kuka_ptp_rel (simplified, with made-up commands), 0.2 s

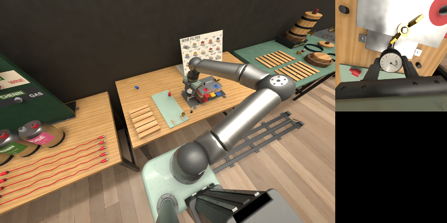R joints -94 -63 -98 111 -67 74 -89, 442 -249 86, -1 0 -100, -94 -34 0, 48. Torso joints 498. Base. Camera -3 121 677, 51 -23 -83, -41 -91 0

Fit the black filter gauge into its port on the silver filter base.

PTP_REL {A1 -0.12, A2 -0.51, A3 -0.23, A4 -0.43, A5 0.30, A6 0.13, A7 -0.45}
GRIP(37.9)
